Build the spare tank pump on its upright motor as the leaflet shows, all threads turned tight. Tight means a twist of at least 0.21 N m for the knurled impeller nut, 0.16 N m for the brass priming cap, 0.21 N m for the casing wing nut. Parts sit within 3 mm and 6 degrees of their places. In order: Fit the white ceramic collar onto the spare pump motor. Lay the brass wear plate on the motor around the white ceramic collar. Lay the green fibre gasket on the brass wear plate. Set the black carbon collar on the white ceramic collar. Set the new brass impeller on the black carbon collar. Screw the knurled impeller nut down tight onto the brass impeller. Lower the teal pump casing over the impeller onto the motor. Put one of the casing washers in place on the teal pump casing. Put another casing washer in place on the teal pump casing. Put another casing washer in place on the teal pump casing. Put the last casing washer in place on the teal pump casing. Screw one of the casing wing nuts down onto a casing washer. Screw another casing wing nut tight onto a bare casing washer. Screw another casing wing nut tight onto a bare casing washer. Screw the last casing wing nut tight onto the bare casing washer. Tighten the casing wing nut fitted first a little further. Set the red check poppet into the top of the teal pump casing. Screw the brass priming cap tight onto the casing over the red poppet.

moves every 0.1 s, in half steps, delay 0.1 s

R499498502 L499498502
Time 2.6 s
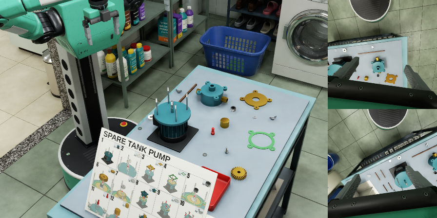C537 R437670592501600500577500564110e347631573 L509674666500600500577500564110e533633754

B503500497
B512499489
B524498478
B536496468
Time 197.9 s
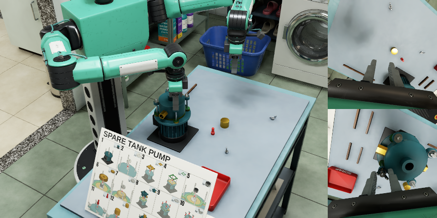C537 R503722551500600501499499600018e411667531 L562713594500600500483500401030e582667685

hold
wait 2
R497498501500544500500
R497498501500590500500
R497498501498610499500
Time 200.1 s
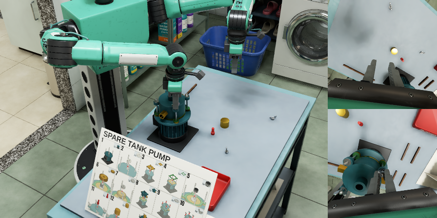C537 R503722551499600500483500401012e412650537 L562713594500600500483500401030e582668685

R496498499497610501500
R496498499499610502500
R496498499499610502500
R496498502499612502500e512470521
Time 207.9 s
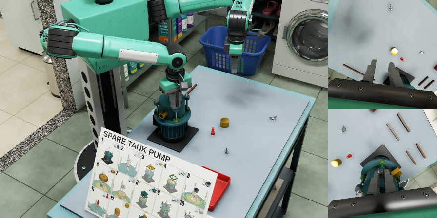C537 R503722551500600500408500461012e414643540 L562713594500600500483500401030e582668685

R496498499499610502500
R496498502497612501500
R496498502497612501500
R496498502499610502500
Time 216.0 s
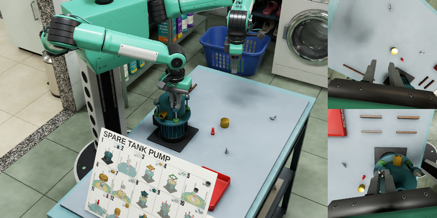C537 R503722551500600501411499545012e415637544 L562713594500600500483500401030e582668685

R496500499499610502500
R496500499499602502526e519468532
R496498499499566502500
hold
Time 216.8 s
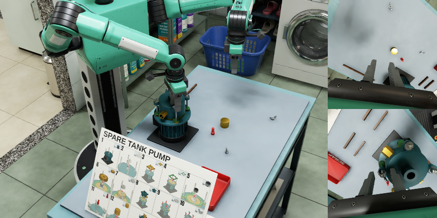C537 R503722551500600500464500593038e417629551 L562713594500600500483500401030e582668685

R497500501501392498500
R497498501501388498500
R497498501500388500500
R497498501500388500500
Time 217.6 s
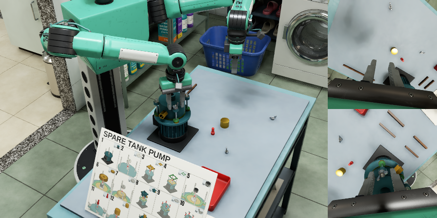C537 R503722551499600500407499463038e414643540 L562713594500600500483500401030e582668685

R496498502503390499500
R497498501500390500500
R497498501500388500500e500526490
R497500501501394498500
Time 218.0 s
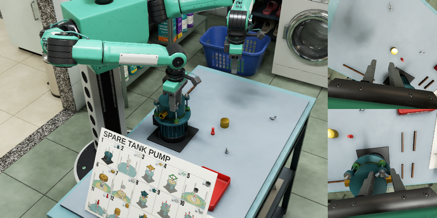C537 R503722550499600499462499407038e413649537 L562713594500600500483500401030e582667685

R497498501501432498500
hold
hold
R497498501500500500469
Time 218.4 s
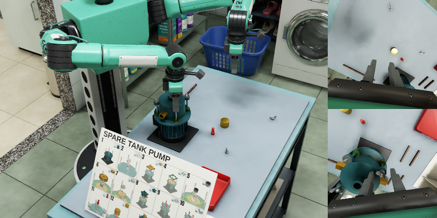C537 R503722550500600500502500400038e412653535 L562713594500600500483500401030e582668685

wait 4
R497498501
hold
hold
R497498501500542500500
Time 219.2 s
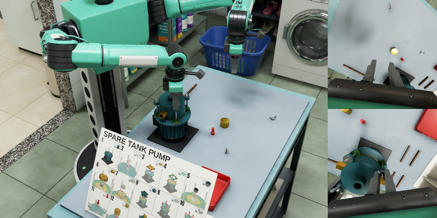C537 R503722551500600500502500400012e412653535 L562713594500600500483500401030e582668685

R497498501500584500500
R497498501497604501500e508474513
R497498501497598501500
R496498499500562500500
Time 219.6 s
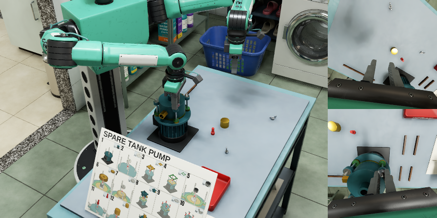C537 R503722551500600500456500410012e413650537 L562713594500600500483500401030e582668685

R496498499500524500500
hold
hold
R497498501499548502500
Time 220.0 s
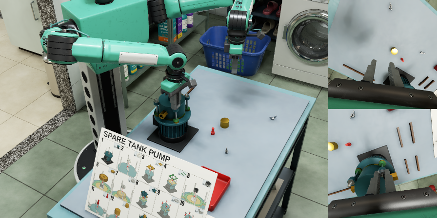C537 R503722551499600500434500425012e413648537 L562713594500600500483500401030e582667685

R497498501499586502500
R497498501498568499500e508482513
R496498499498528499500
hold
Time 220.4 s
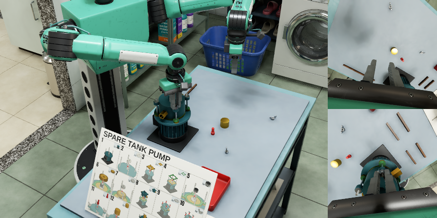C537 R503722551499600500410500456013e413645539 L562713594500600500483500401030e582668685

hold
R497498501500502500519
hold
hold
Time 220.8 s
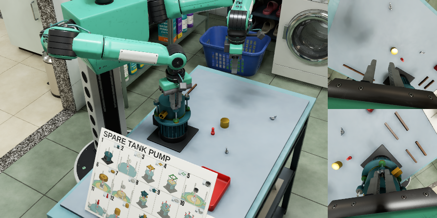C537 R503722551499600500409500458014e413644539 L562713594500600500483500401030e582668685

hold
hold
hold
R494476501 L514514497500498500503
R489452498 L533534494500496500500
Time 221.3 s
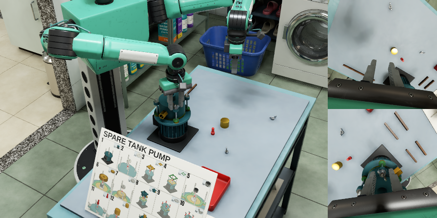C537 R503722551499600500409499458032e413644539 L562713594500600500483500401030e582668685

R468438490 L554556491500494500500
R445442481 L567568488500494500500e503524495
R417458472 L576572484500492500500
R398476464 L579572484498492499500
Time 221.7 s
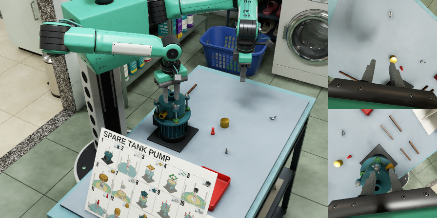C537 R497712549499600500409499458032e406640539 L573724592500600500486500401033e583672685

R388494462e398498483 L579574484499492497500
R388502465 L579576484499492497500
R391508464 L578578486498494499500
R390510463 L574578488500494500500
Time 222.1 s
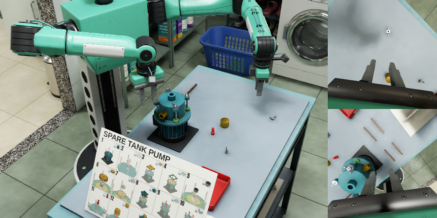C537 R475709541500600500409500458032e384638536 L590740589500600500492500400033e583678682

R390510463 L560572488500494500500
R394506463e402520505 L541564490e495526468
R407502470 L521548495
R422500476 L510532500499498497500
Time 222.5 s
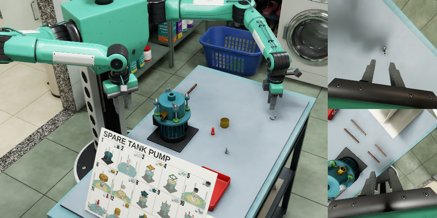C537 R453712533500600500409500458032e361643536 L603756586499600501496501400033e583685676

R442498482 L502516501
R462496488
R481496496
hold
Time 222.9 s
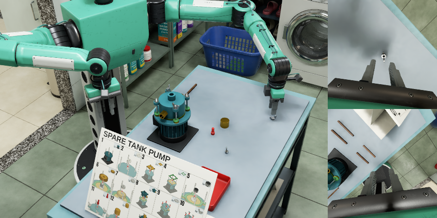C537 R440712529500600500409500458032e348647537 L605760586500600501497501400033e582687675

R499498502
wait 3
L499498502
R501498503
hold
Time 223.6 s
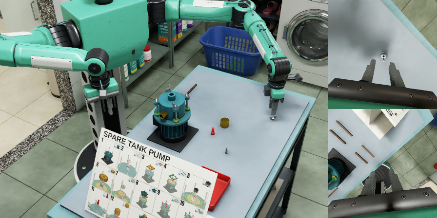C537 R440711528499600500409500458032e348647538 L605760586500600500497500400033e582687675

hold
hold
L503512499500482500500
L506526499500464500500
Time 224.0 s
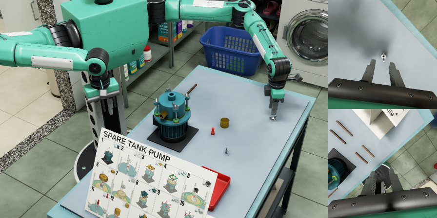C537 R440711529499600500409500458032e348647538 L605760586500600500497500400033e582687675

L506538499500462500500
L506538499498470499500
L502538501498484499500
L499530502500494500474e496512488
